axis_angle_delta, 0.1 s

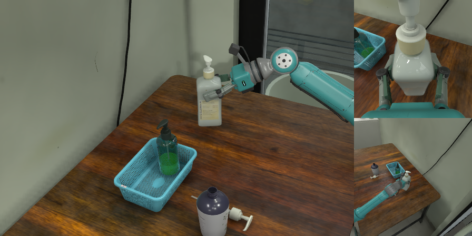R 1023 104 896, 81 45 -37, 48 -88 0, 58. Camera 539 1030 1576, 44 -67 -60, -86 -50 -7

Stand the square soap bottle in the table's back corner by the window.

position: 4.1 -3.7 0.1; rotation: -0.01 -0.01 -1.00 7.3; gripper: 4.9
